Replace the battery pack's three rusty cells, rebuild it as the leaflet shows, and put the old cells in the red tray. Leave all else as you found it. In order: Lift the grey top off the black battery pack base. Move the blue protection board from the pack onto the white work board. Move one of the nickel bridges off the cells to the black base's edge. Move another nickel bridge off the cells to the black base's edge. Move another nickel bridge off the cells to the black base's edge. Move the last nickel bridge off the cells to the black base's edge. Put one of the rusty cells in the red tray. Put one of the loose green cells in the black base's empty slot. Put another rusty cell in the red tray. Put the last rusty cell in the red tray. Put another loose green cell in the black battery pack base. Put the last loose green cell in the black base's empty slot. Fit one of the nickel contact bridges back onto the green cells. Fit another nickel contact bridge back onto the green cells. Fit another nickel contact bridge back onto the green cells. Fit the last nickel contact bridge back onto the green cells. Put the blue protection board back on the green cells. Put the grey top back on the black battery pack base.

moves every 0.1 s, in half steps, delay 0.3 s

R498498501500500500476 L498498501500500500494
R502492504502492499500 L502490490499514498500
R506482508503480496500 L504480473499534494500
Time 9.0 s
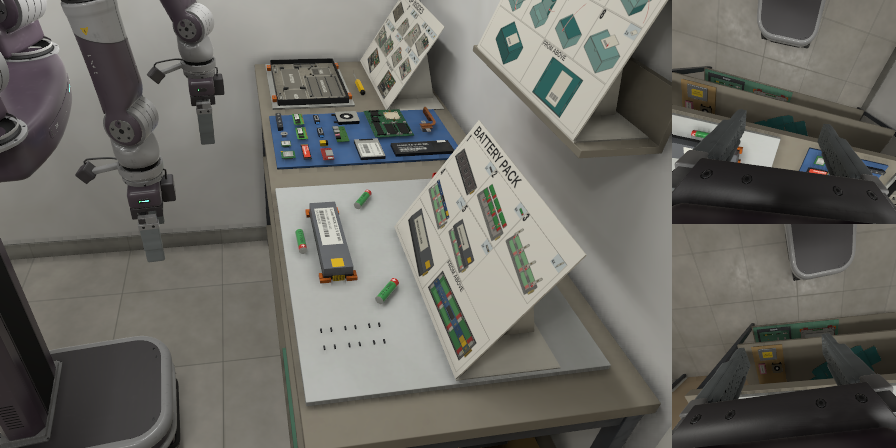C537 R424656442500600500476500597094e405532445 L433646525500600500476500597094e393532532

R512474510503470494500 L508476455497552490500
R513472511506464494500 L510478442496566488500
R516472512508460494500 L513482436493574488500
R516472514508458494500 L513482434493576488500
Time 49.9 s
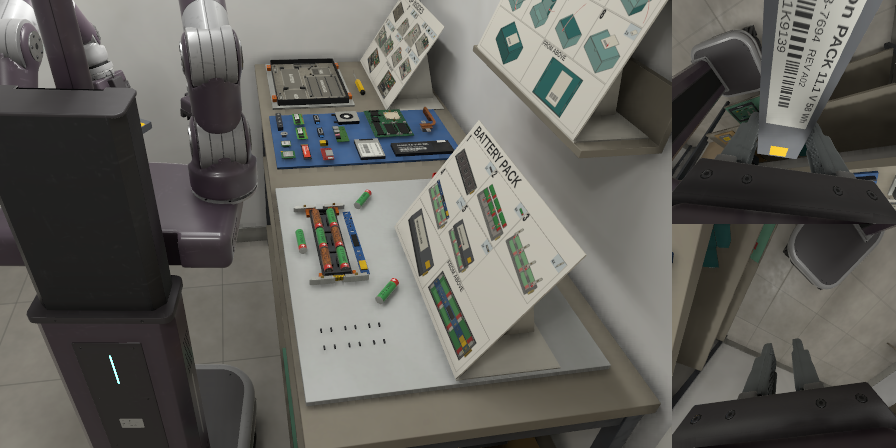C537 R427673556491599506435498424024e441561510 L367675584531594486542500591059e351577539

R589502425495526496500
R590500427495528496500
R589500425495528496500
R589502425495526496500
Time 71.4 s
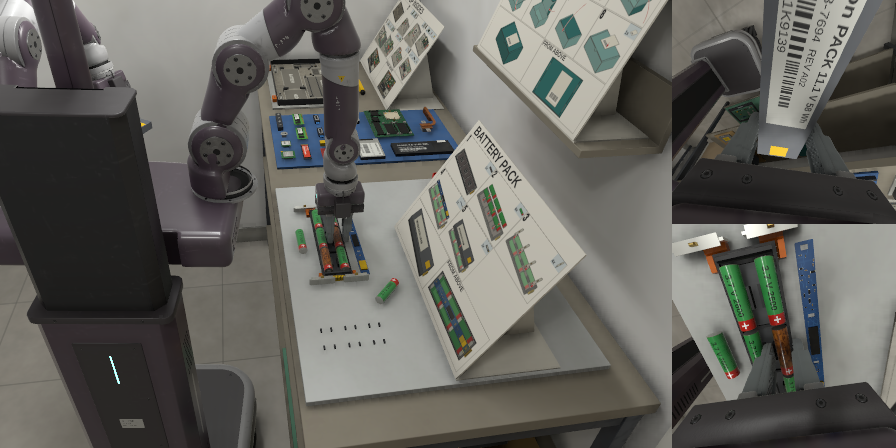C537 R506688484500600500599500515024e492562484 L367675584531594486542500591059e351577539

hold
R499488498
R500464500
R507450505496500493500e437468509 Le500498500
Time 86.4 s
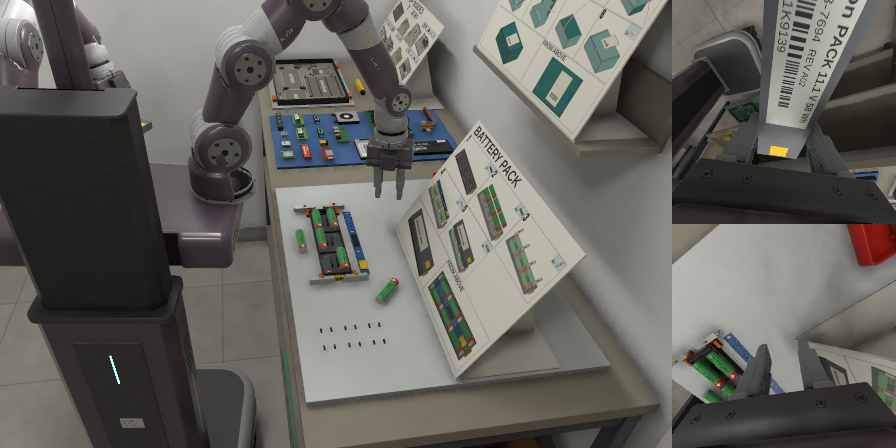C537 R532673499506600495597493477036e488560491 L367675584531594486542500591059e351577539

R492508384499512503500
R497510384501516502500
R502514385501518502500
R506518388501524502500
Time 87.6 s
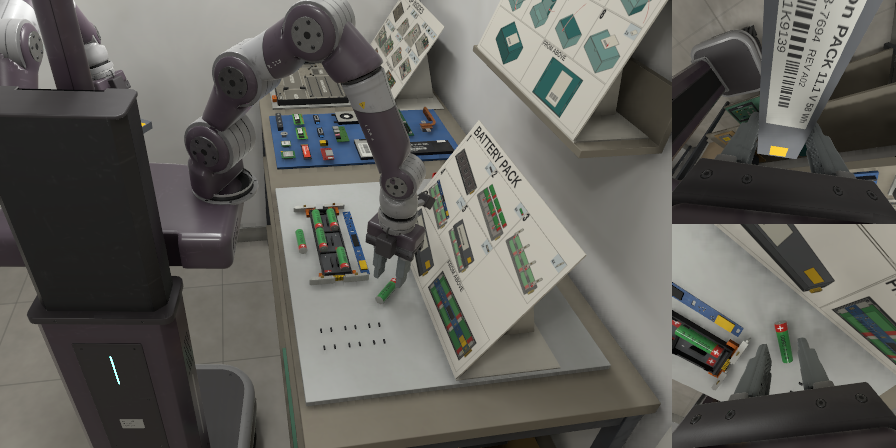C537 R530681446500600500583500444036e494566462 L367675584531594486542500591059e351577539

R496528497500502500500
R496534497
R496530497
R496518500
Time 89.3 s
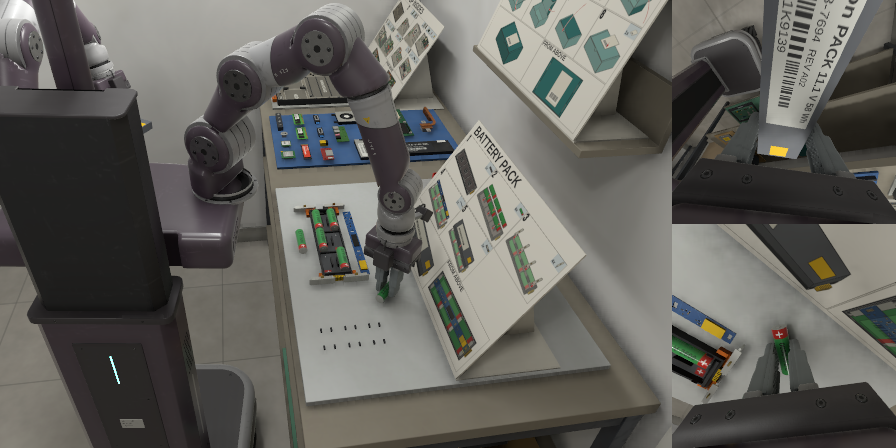C537 R529687445500600500583500444017e496569461 L367675584531594486542500591059e351577539

hold
R500498500
hold
hold
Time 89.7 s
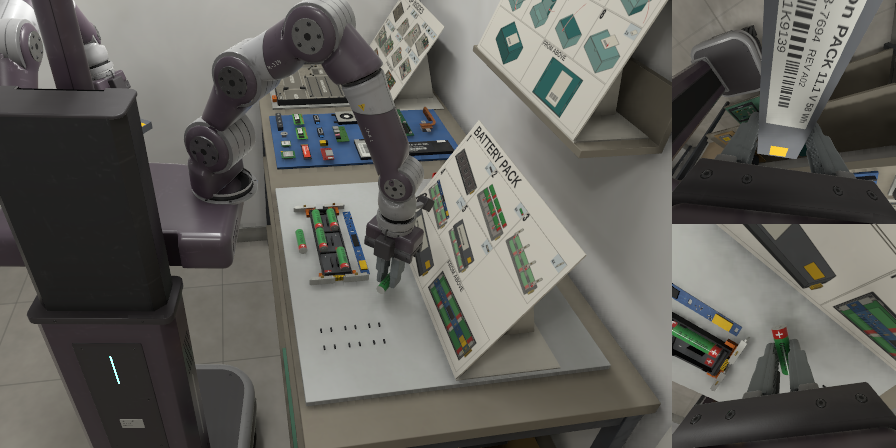C537 R529682445500600500583500444017e494567462 L367675584531594486542500591059e351577539

hold
R492484502500478500500
R486474508502452499500
R480476513503434501500
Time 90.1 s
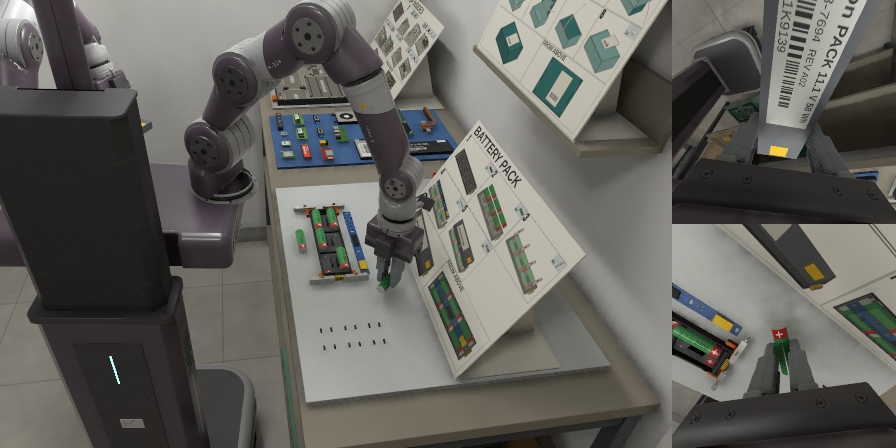C537 R529682445500600500583500444017e494567462 L367675584531594486542500591059e351577539

R476486515503426501500
R476494515503420501500
R476496515503418501500
R476498515501418502500
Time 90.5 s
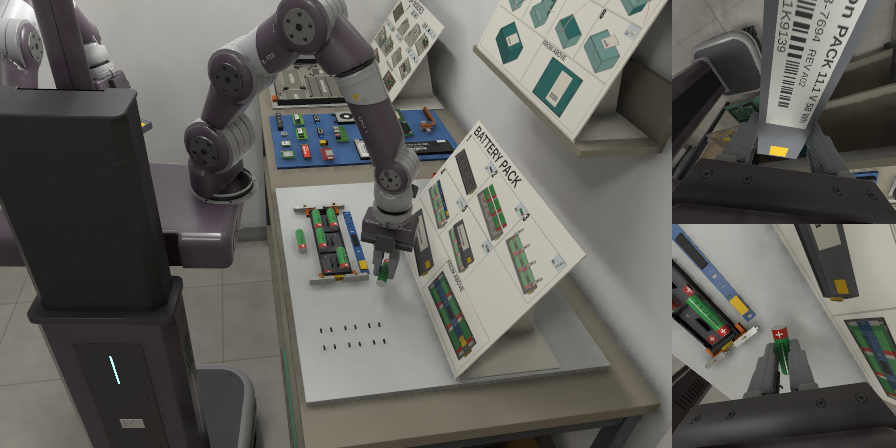C537 R526678448500600501599501483017e490563464 L367675584531594486542500591059e351577539

R475498513501420502500e497492506
R475498513501420502500e497492506
R476498515503420501500e495492507
R476498515503418501500e491496509
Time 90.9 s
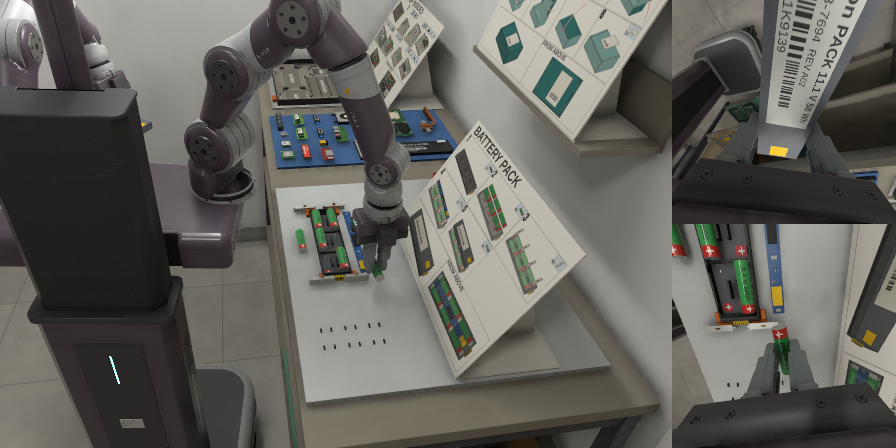C537 R521677451498600501591501541017e488562465 L367675584531594486542500591059e351577539

R478498514501418502500e491494509
R475498513501420502500e493496508
R475498513501420502500e491494509
R475498513501420502500e491494509
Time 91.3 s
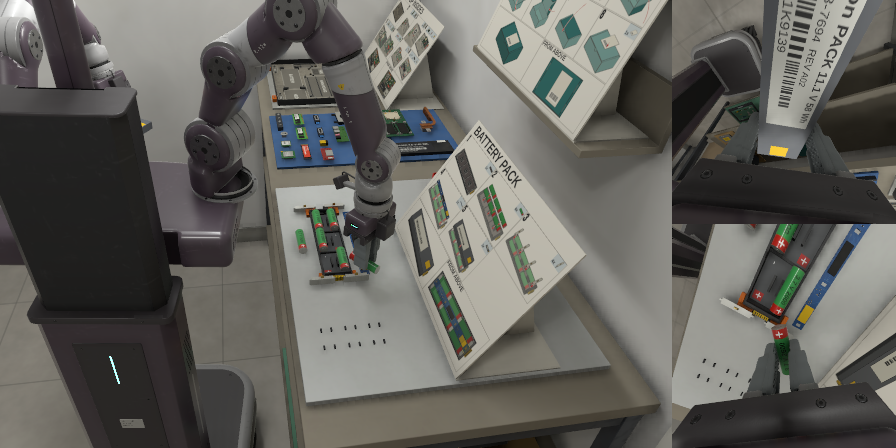C537 R517677454497600501553501585017e486560467 L367675584531594486542500591059e351577539

R478498514501418502500e492496511
R478498514501418502500e490494512
R477498512501420502500e490494512
R477498512499420503500e490494512
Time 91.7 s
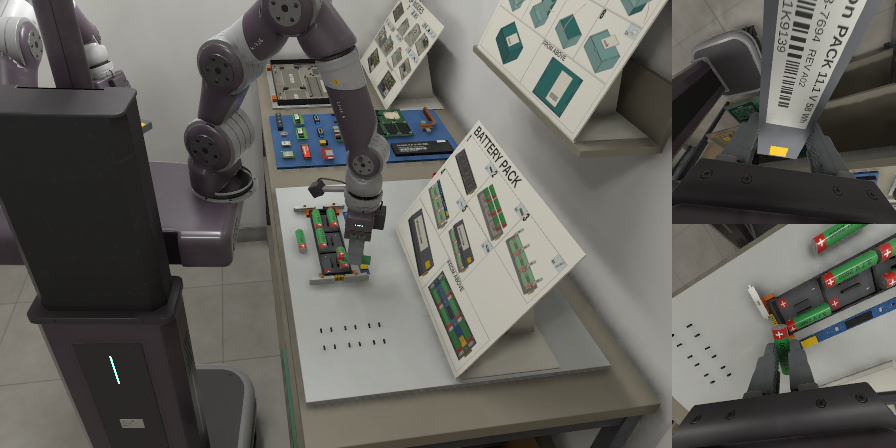C537 R512677457495600499498501600017e484559469 L367675584531594486542500591059e351576539

R477498512499420503500e489494513
R477498512499420503500e489494513
R480496513498420501500e489492513
R480496513498420501500e484494513
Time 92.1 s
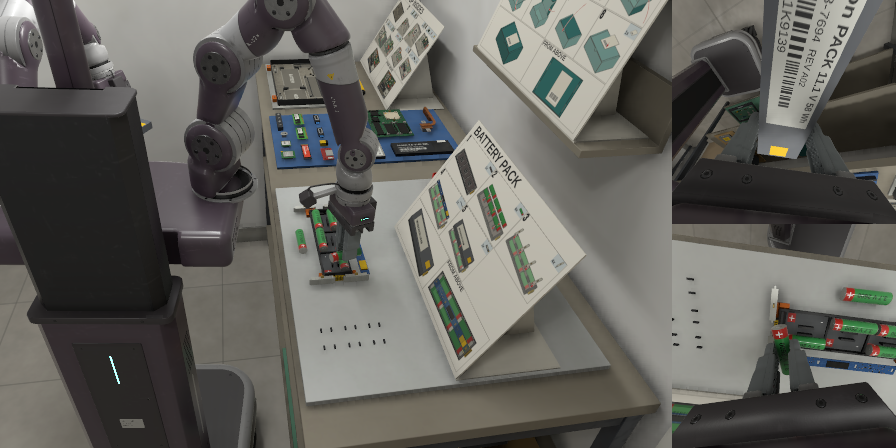C537 R508677460495600496443500582017e482557472 L367675584531594486542500591059e351577539

R478498514498420501500
R477500512498420501500
R479502511500422500500e481496510
R482514509500434500500e492508506 Le501500497
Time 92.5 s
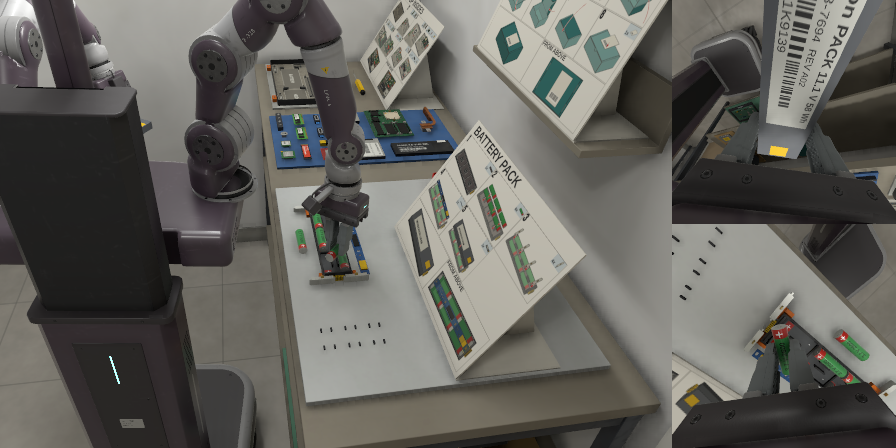C537 R504677463497600492407500537017e479556474 L367675584531594486542500591059e351577539

R486524508500448500500
R492518506500470500500
hold
hold
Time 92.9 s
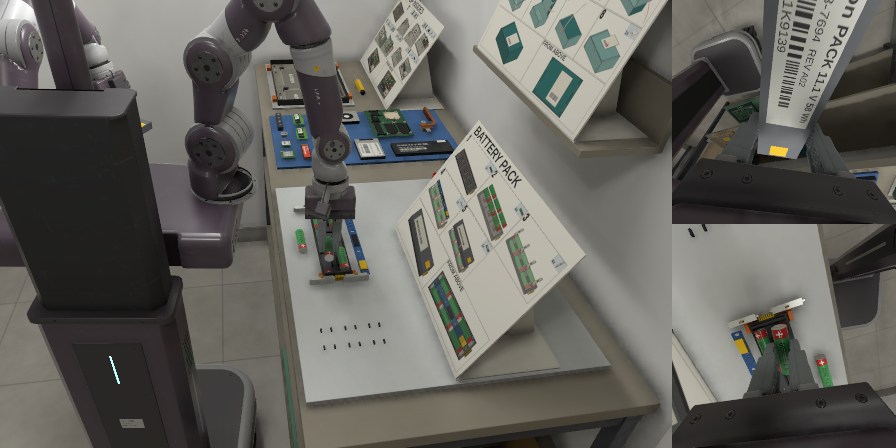C537 R500680465501600491401500489017e477557475 L367675584531594486542500591059e351577539

hold
R499518498498500501500
R498534501497500499500
R498530501497500499500
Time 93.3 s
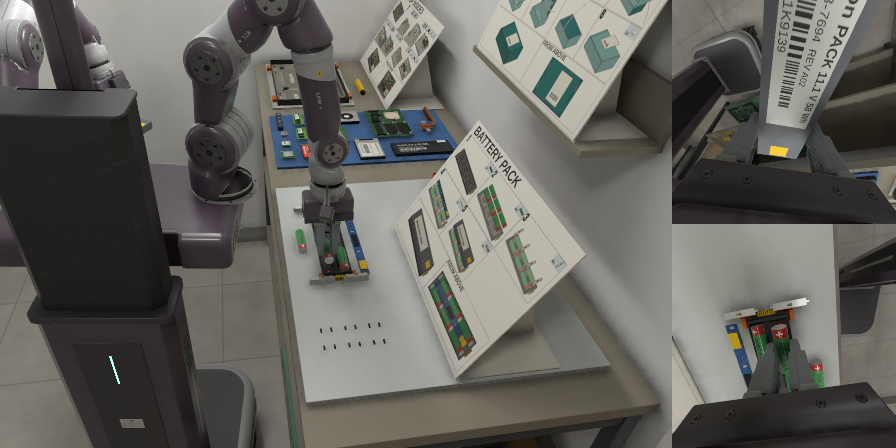C537 R500681466502600491401500485017e478558476 L367675584531594486542500591059e351577539

R498516501
R498506501
R497502504502500499500
R498500501510500502500
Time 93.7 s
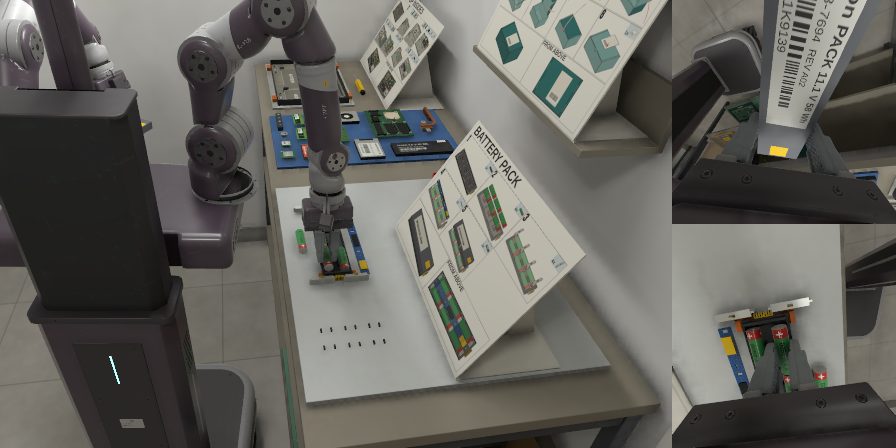C537 R500687466501599490401500484017e480563476 L367675584531594486542500591059e351577539

R499504498518500504500
hold
R501504497505500502500
hold
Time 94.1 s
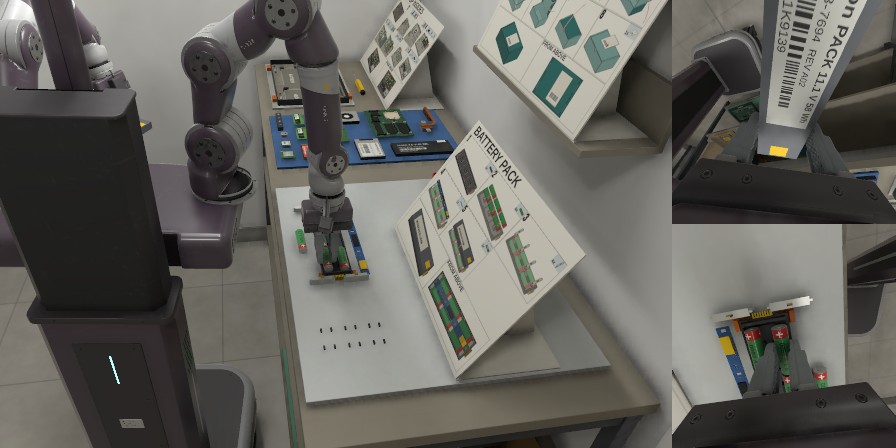C537 R500687466501600496401500485017e486562472 L367675584531594486542500591059e351577539

hold
hold
R499500498500500500510
R499500498500500500507
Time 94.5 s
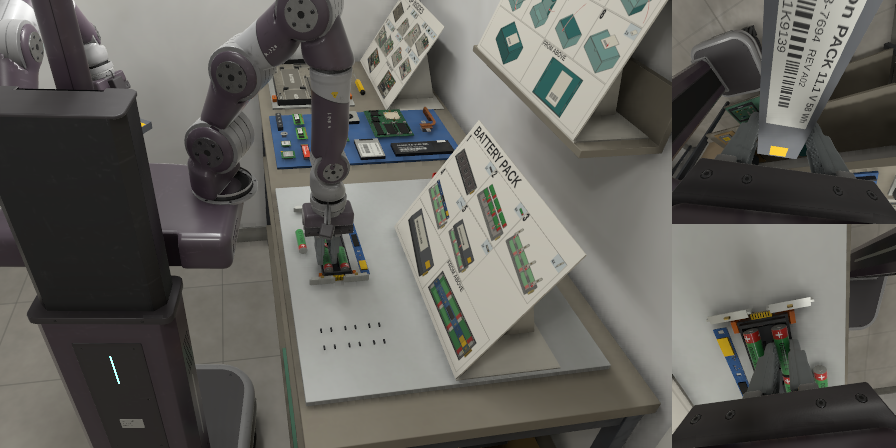C537 R500688466500600499401500484017e490562470 L367675584531594486542500591059e351577539

hold
R499488498
R499474498
R499466498
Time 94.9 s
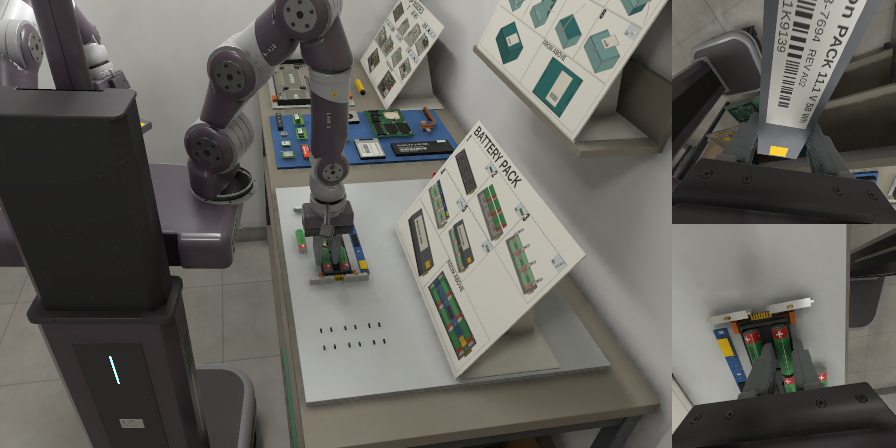C537 R500688466500600499401500485024e490562470 L367675584531594486542500591059e351577539

R498464501
R498476501
R499490498500500500500
hold
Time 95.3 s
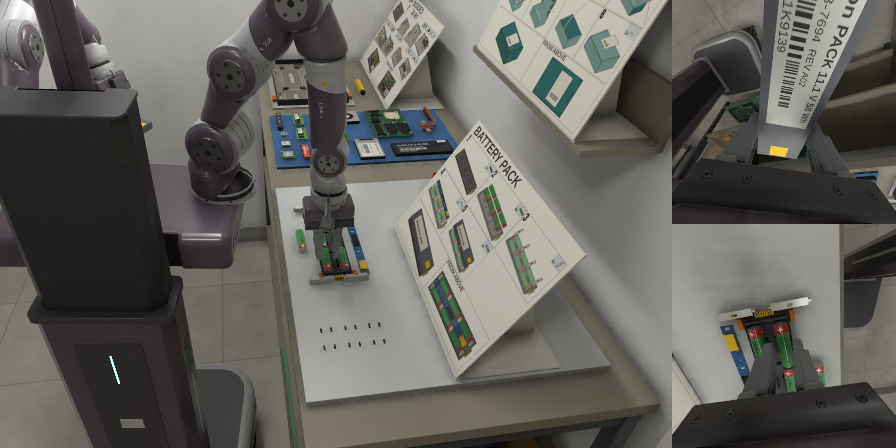C537 R500682466500600499401500485024e484557472 L367675584531594486542500591059e351577539

hold
hold
B499501495
B497502482
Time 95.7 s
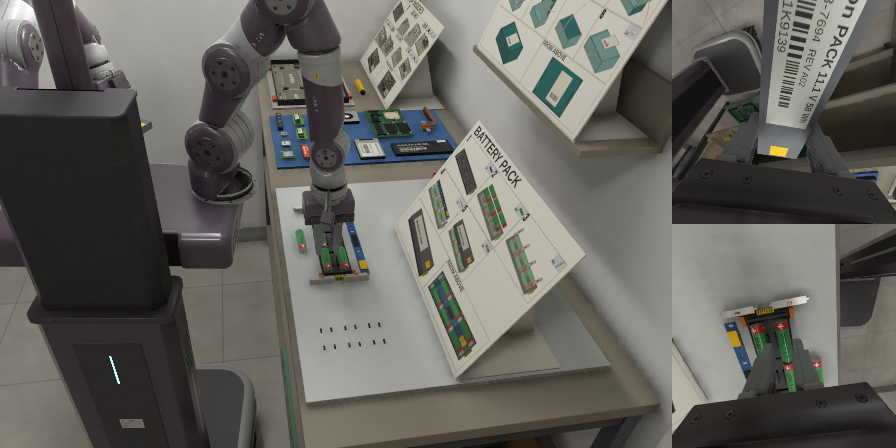C537 R500681466500600499401500485024e482556472 L367675584531594486542500591059e351577539

B495504466
B493506452
B491508441
B490509432
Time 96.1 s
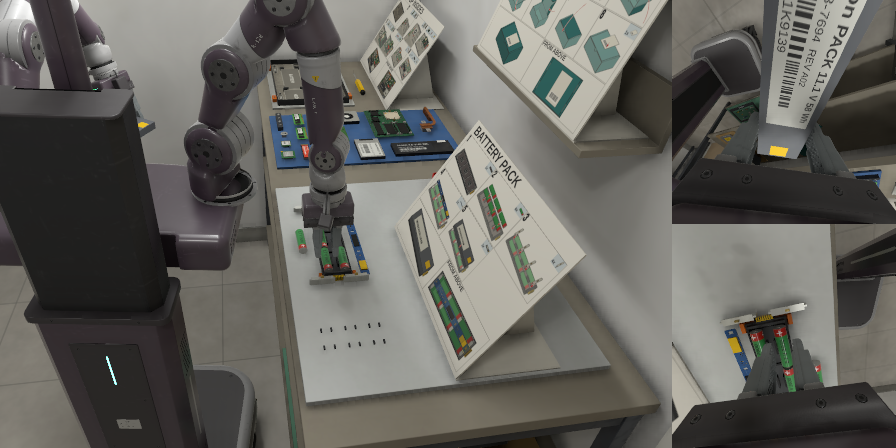C537 R499681461500600498401500489024e482556467 L372675585531594484546500589059e354577540

R497498499 B489509426
B489509425
B489509427
B490509432
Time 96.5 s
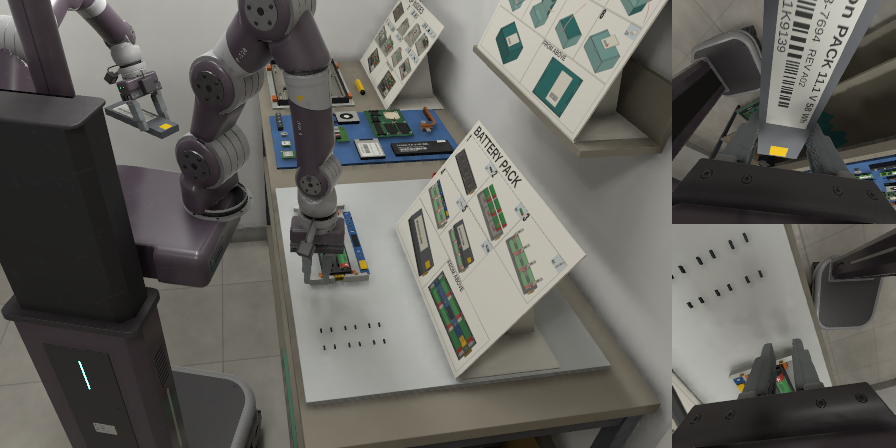C537 R492681438500600499400500508024e477556448 L391675584527594479562500579059e365577544

B492508441
B494506454
B495504468
B497502483
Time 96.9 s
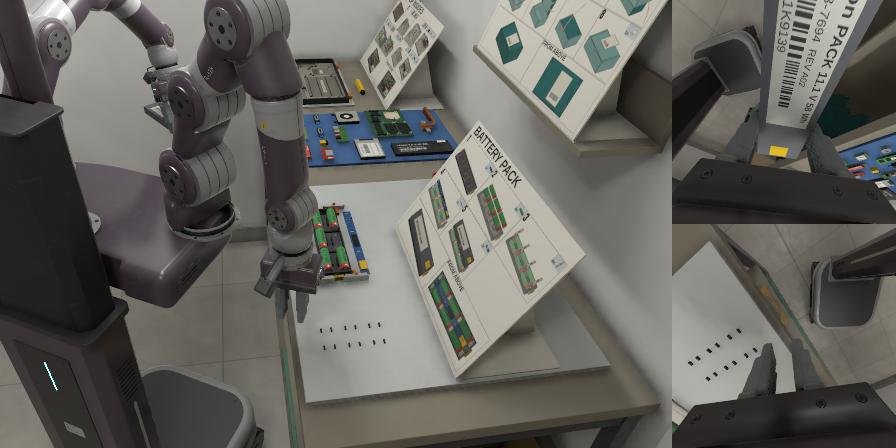C537 R481681417500600499404500527024e468556430 L410674579522594474576500565059e377577545

B499500490
B500498484
B499497469
B499495454
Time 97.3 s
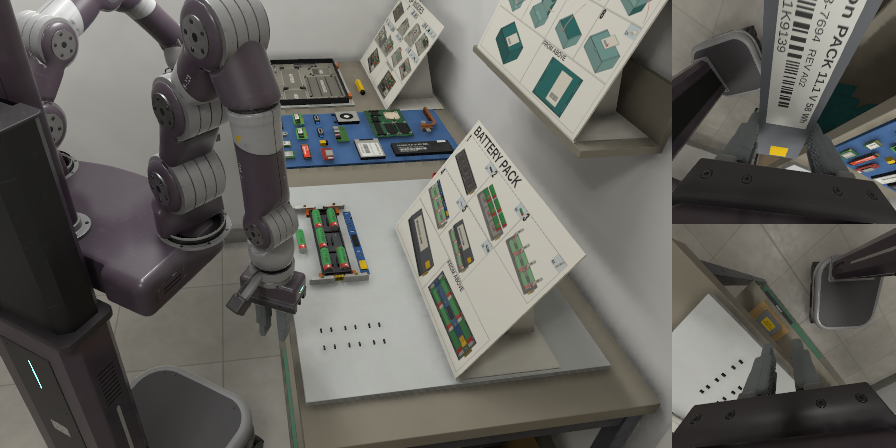C537 R477681410500600499406500534024e464556424 L416674577521594473580500560059e381577545

B498494442
B498493433
B497493427
B498492425
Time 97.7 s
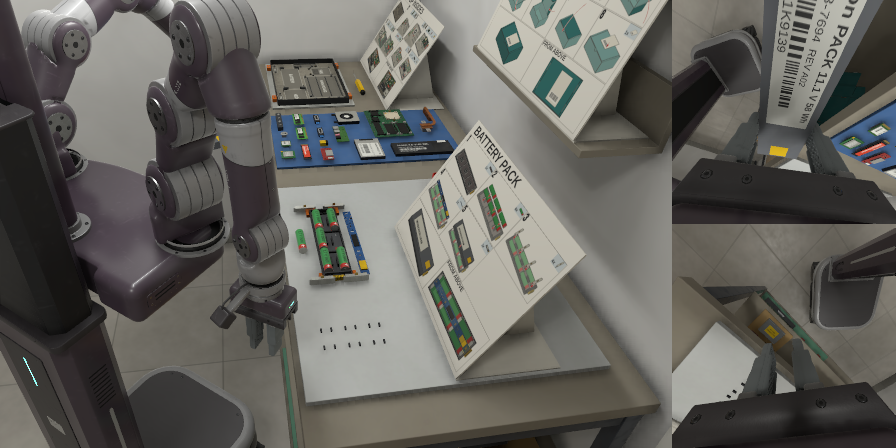C537 R472681399499600499411500545024e461556414 L432675572517594470587500550059e393577545

B498493426
B498493431
B498494440
B498495452
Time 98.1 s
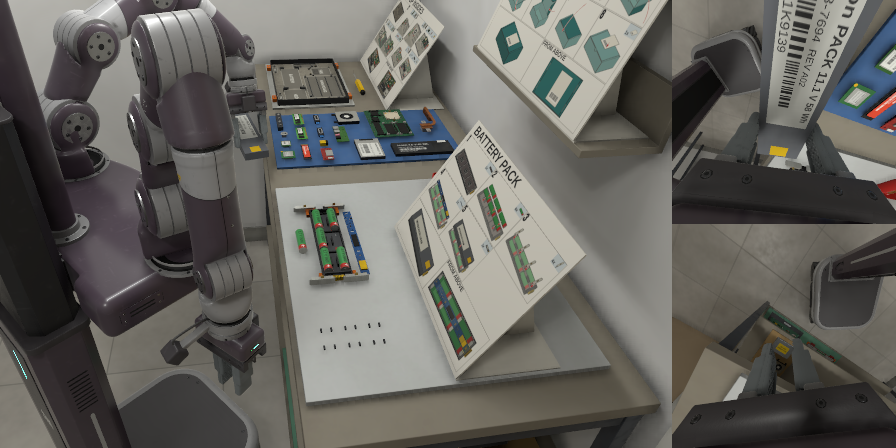C537 R460681381499600499422500563024e453556398 L458675558510594467595500530059e414577540

B499497465
B499498480
hold
hold
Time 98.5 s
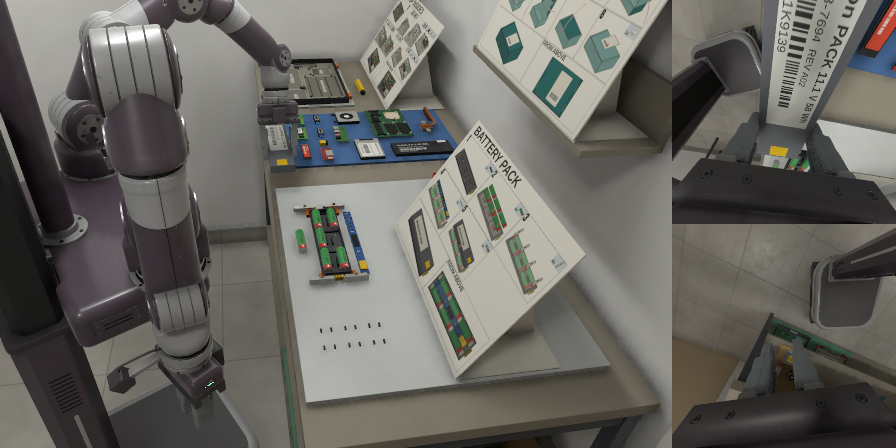C537 R450681370499600499432500573024e445556388 L473675546506594466599500516059e427577534

hold
hold
hold
R506490515503488505504
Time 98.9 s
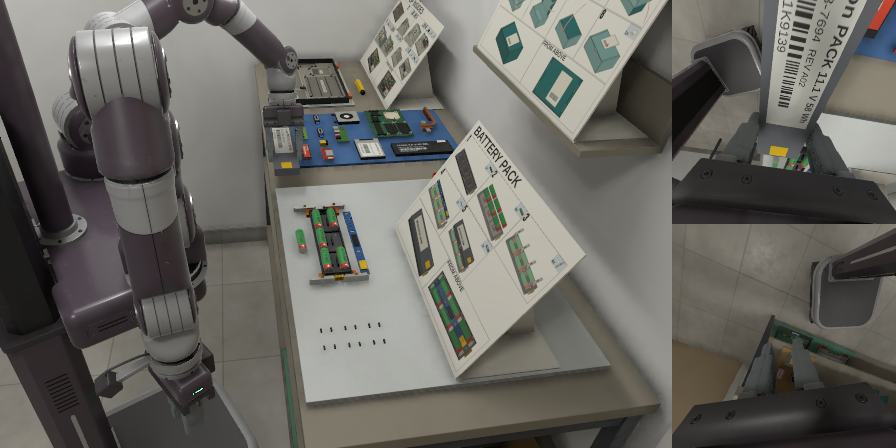C537 R449681369499600499433500574024e444556387 L474675545505594466599500515059e428577533

R512482535508476511500
R522480558510470515500e523492551
R531484579510470515500
R537486594511472512500
R539488602512476510500
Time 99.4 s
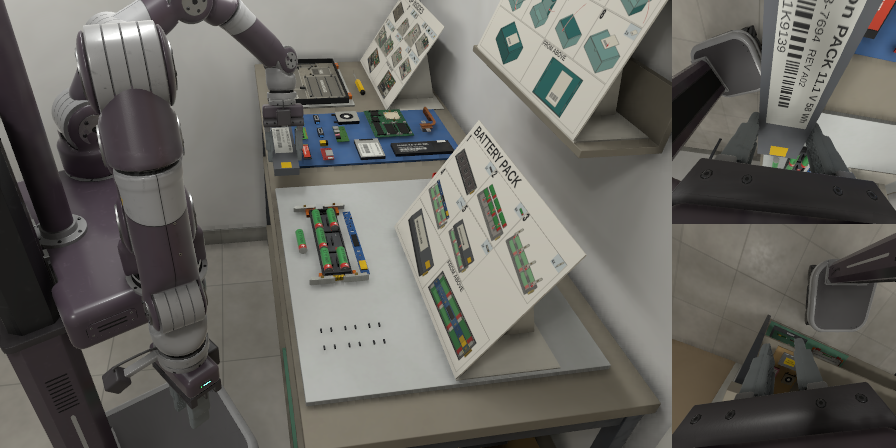C537 R450678373493600502426494566028e447554393 L474675545505594466599500515059e428577533

R539492604513478507500
R538494605512480505500
R536496605511480503500
R534496606513482502500
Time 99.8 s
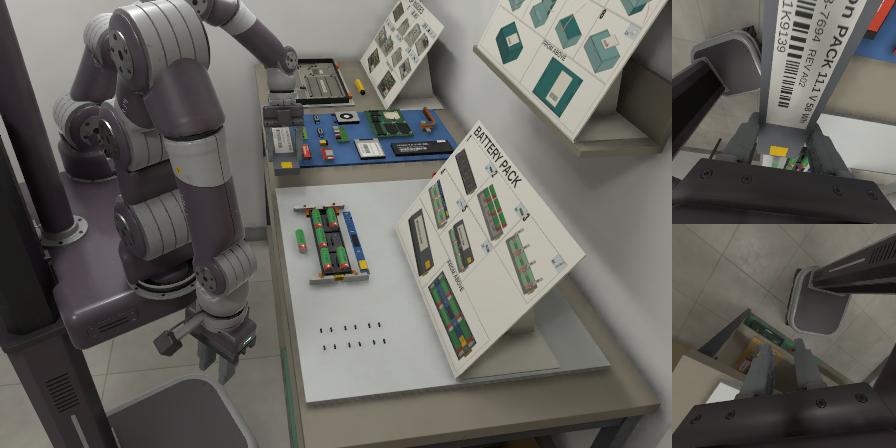C537 R459676393483598505415483551028e452554406 L474675545505594466599500515059e428577533

R532496607512482501500
R531498608511482499500
R528498608512482496500
R526500608511484494500
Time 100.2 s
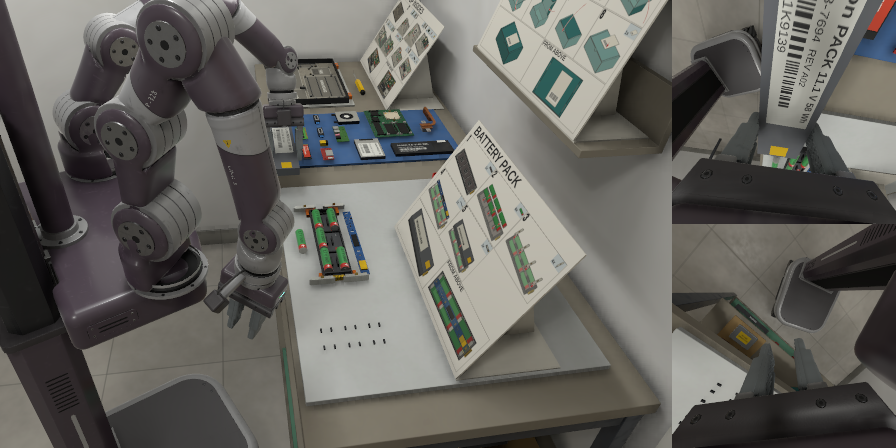C537 R467675414478597508410477537028e457554417 L474675545505594466599500515059e428577533

R526500608508484494500
R526500608507482492500
R526500608507482492500
R526502608506482490500
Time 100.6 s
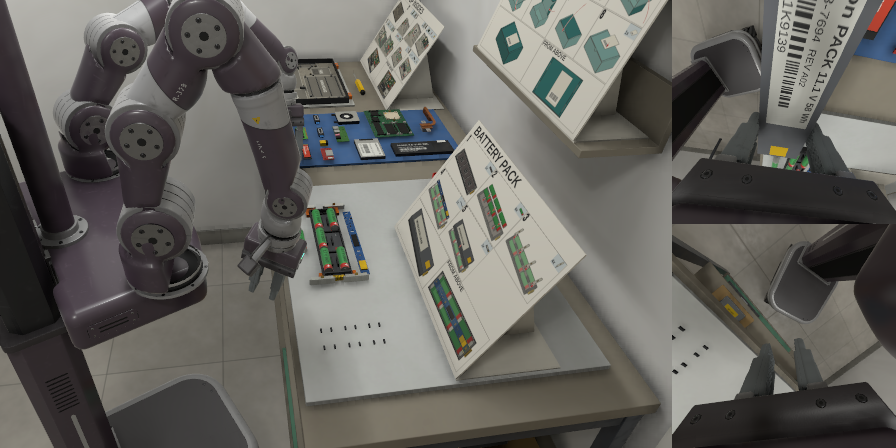C537 R473675437479597508405478524028e460555428 L474675545505594466599500515059e428577533

R528506608503480489500
R530508607502478487500
R529510600500476484500
R527514592498472483500
